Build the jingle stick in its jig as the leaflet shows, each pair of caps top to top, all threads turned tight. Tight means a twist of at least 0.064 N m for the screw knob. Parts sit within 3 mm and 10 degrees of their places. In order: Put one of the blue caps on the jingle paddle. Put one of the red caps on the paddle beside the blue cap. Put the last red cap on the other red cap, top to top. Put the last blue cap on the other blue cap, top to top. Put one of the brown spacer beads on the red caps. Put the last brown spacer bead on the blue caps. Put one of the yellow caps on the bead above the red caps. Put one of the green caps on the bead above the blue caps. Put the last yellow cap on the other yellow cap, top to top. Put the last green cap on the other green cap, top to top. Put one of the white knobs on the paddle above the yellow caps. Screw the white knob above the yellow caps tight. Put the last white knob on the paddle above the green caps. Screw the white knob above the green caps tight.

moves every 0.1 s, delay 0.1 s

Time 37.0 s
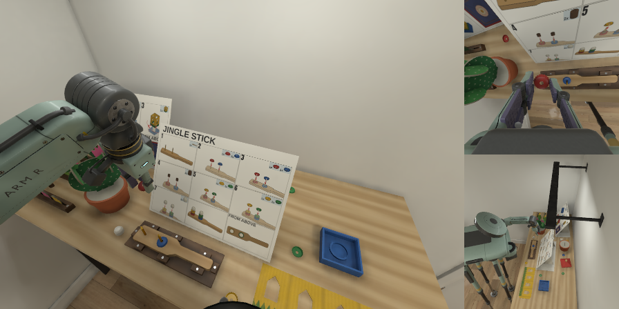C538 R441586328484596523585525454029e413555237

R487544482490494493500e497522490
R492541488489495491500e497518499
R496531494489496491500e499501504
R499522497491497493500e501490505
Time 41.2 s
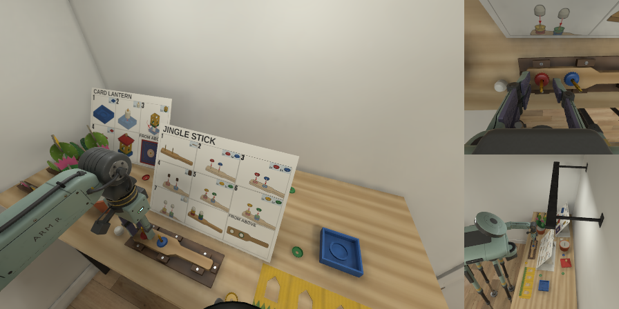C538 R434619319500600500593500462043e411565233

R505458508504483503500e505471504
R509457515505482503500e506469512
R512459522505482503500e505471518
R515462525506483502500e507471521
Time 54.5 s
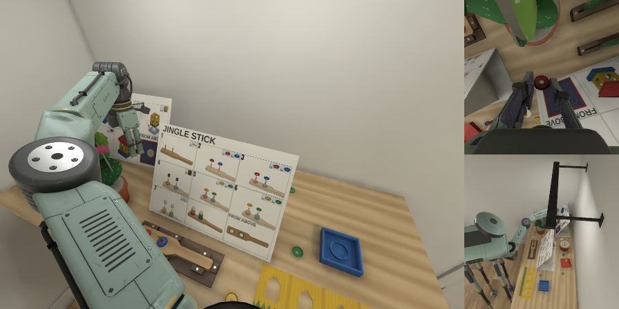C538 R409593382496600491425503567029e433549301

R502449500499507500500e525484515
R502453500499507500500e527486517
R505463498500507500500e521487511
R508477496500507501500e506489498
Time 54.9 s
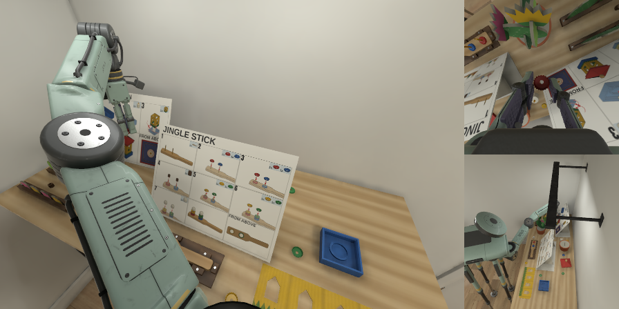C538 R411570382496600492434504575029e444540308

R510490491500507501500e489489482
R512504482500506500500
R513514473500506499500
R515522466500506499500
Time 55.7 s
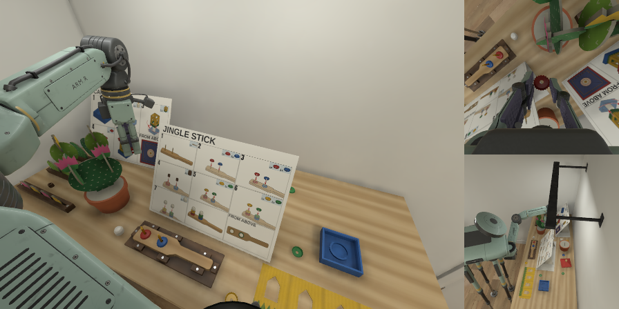C538 R422580360492599493449502586029e426536278

R516531457500506499500e477524460
R515530457500506499500
R515530455499507499500
R514529455499507499500
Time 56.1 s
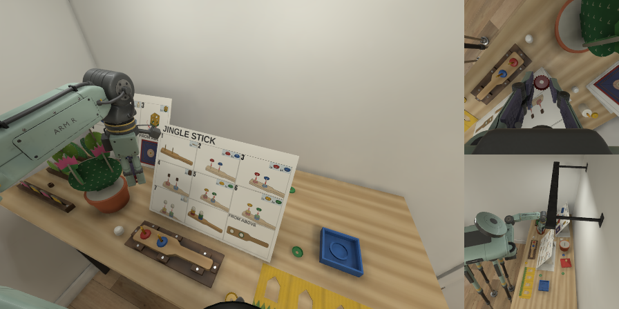C538 R429593342492599494457502590029e417544260

R512529456499507499500e493512460
R509526460499506499500
R506523466499506499500e499505466
R503521477500505499500e501503477
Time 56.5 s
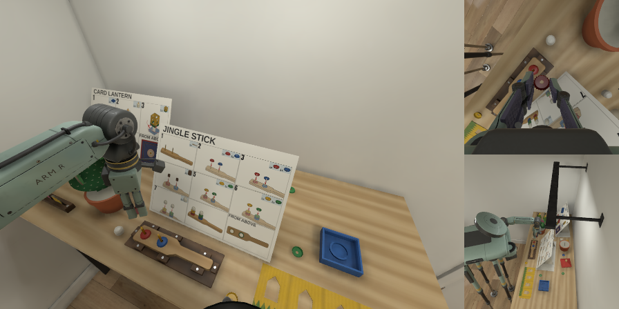C538 R434606323492599494468503595029e414550240

R501517487500504500500
R501512495
R500508499
R500505500
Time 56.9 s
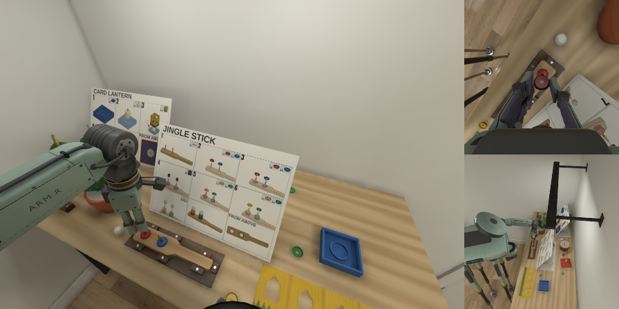C538 R435611319492599494471503596029e414551236

R500503500
hold
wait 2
R500501501
R499502501
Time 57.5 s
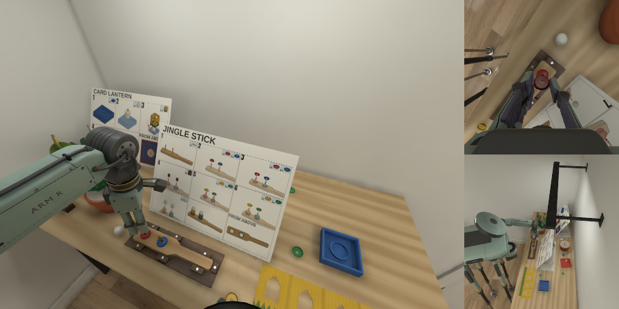C538 R435612319492599494471503596029e414552236

R499503501
R500504500
R500505500
R500506500
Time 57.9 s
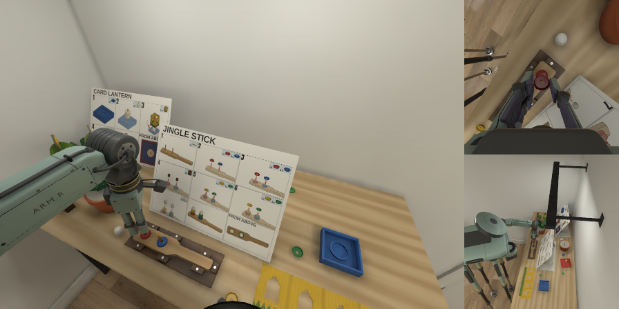C538 R435613320492599494471503596029e413553237

R500506500
R500505500
R500505500
R500505500
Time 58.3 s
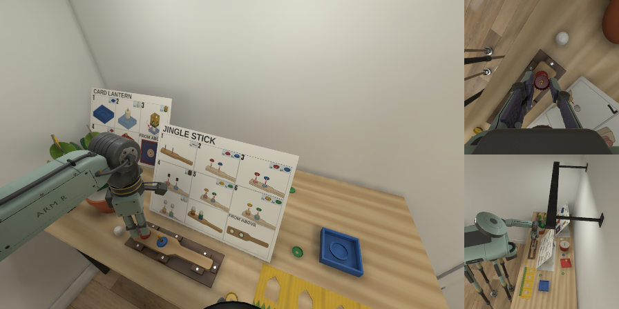C538 R435615320492599494471503596029e413554237

R500506500
R500505500
R500505500
R500505500
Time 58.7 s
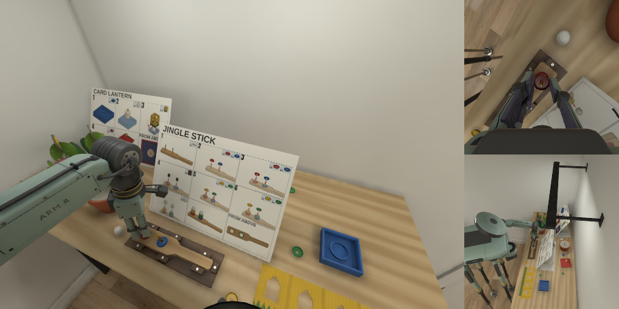C538 R435618320492599494471503596029e413555237

R500506500
R500506500
R501506500
R500505500
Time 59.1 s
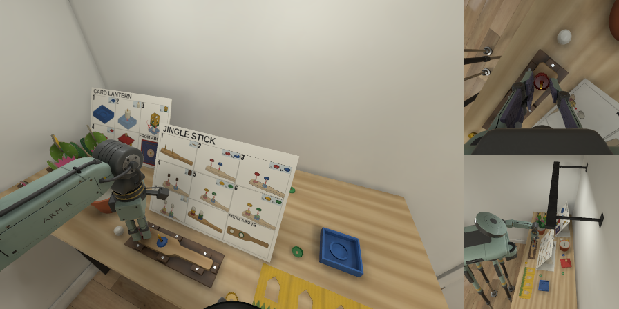C538 R435621320492599494471503596029e412557237

R500504500
R500503500
R500502500500501500512
hold
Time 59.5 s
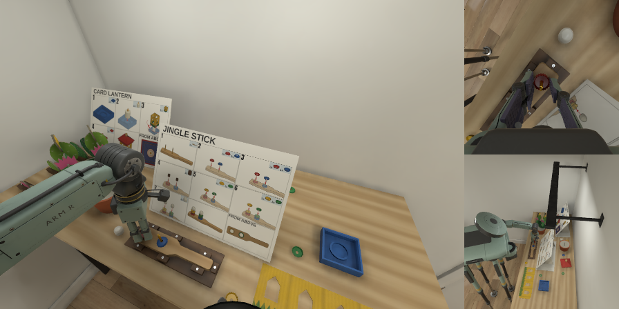C538 R435622320492599494471503596029e412558237

hold
hold
hold
hold
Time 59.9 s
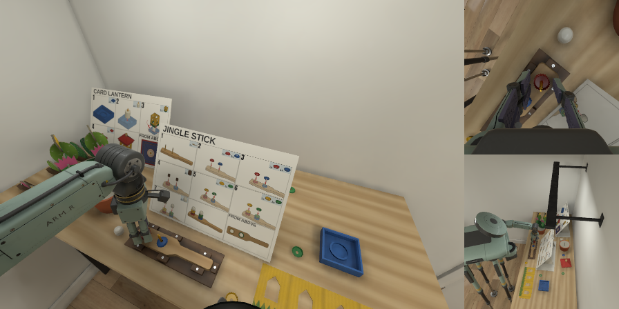C538 R435622320492599494472503596042e412558237

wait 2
R500490500e502492500
R500477500500500500504e504486499
R501462502503500503500e506480495
R503452504507500506500e508477492
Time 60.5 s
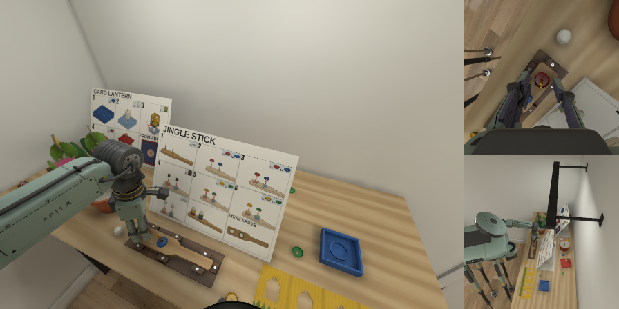C538 R435618320492599494472503596042e413555237

R507448508511500509500e510474492
R511447514514500511500e511473495
R517451520514501510500e505485506
R521453524514501508500e500495517
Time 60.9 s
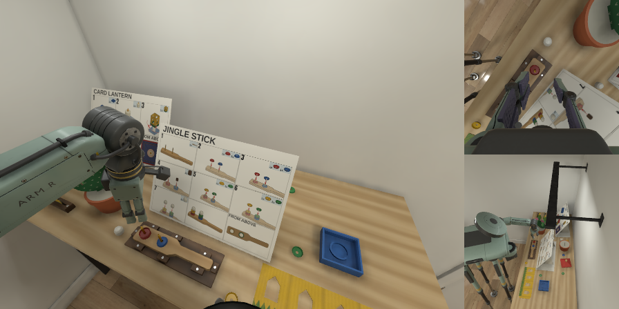C538 R437597323479597509472486595046e417544234

R525456529514501506500e500494524
R527459531513501504500e499498532
R530462533512502502500e500499538
R531466534512502500500e502500541
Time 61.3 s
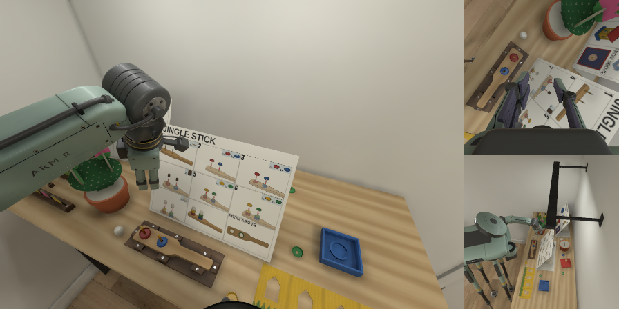C538 R447577335470591528476465590046e417541244

R532468536513502500500e504498540
R534470536514503499500e508494535
R535471538516503499500e510490529
R534473537517503499500e509497532
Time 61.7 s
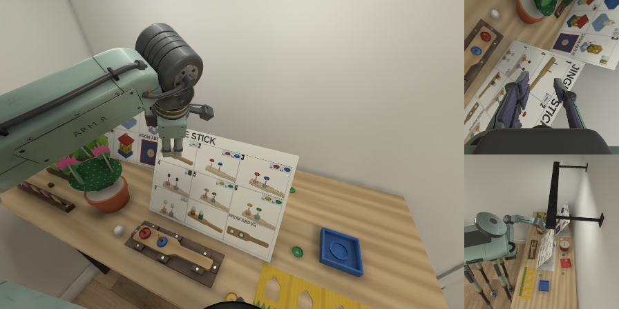C538 R461563350471585545479449583046e419540260

R535477537515503498500e508505538
R535482538512504496500
R537488539507504494500e516505544
R539495540500503493500e521508552
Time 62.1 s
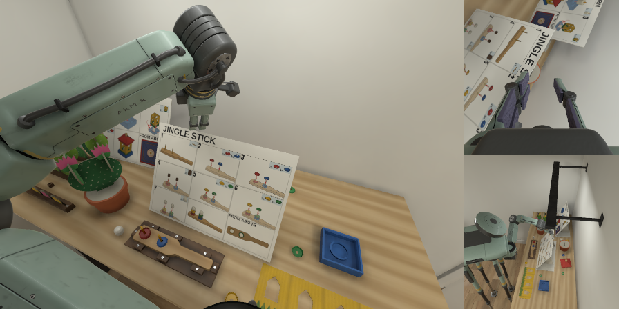C538 R477553368477574564480432571046e425540280

R538510539492503494500
R535523535486503495500
R529535529483502496500
R522545522482502497500
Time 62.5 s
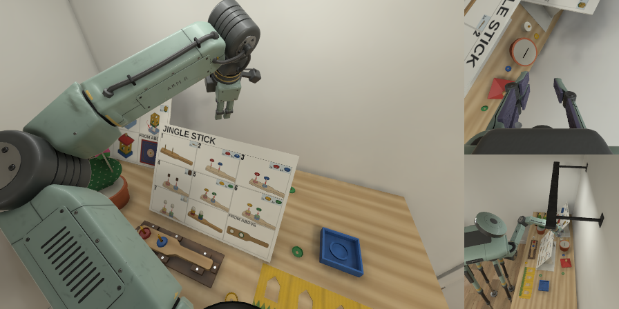C538 R491556382486582556478442579046e434541297

R516553516481501498500e520517530
R512556511481501499500e518513524
R508556507481501500500e517514521
R505554504482501500500e516519521
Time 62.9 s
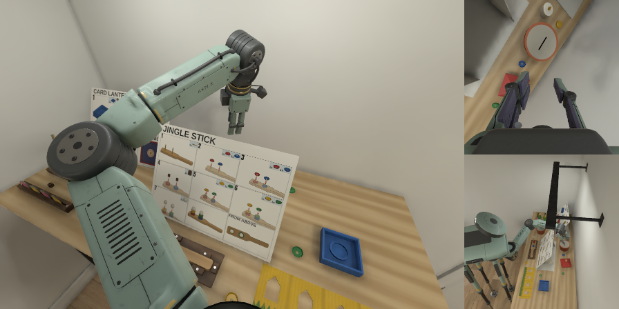C538 R498577390489594531477467592046e443547311

R503548501482501500500e516521520
R502540499482501501500e518518519
R501527499484501501500e518507514
R501517499487501500500e516498509
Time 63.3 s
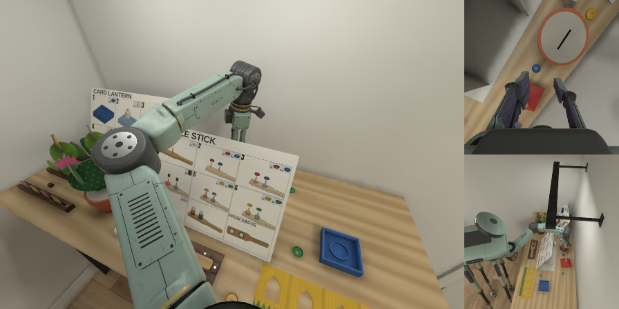C538 R500598391489599505479493597046e450555319

R500507499494500500500e509495504
R500503500498500500500
hold
hold
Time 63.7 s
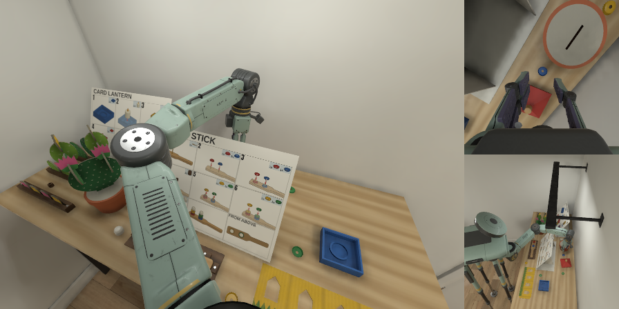C538 R500602391489599493479505598046e455554322

hold
Re500493498
Re503480495
Re506471492
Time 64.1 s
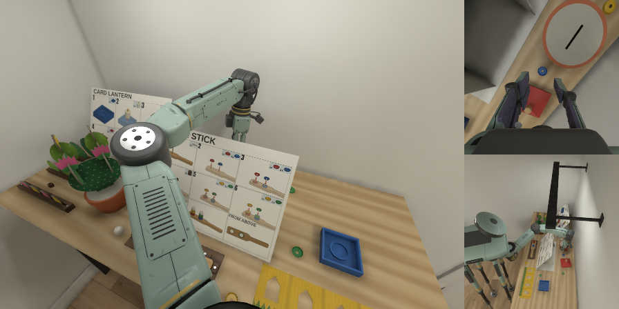C538 R500603391489599493479505598046e455551321

Re509468491
Re511469491
Re513471492
Re514473492
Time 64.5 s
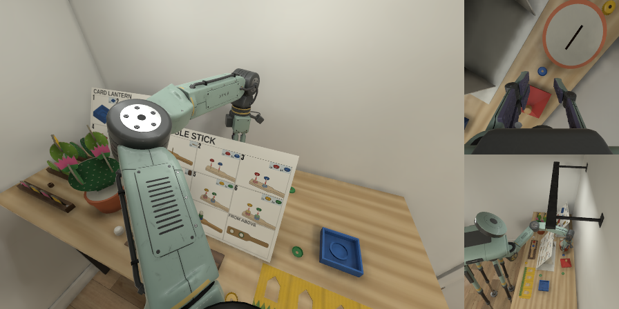C538 R500602391489599493479504598046e459541318

Re512479494
hold
hold
hold
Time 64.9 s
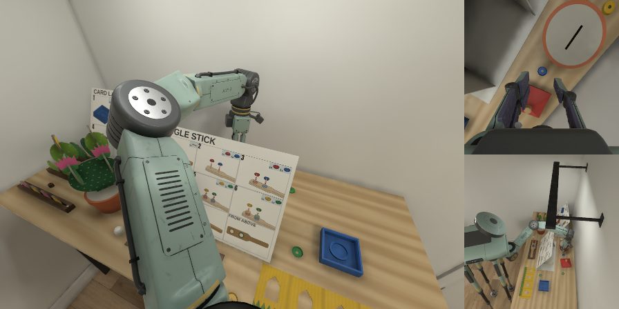C538 R500603391489599493479504598046e463533316

hold
R500517499e493513504
R500534499e486528509
R499543500e482538511
R499539501e485536510
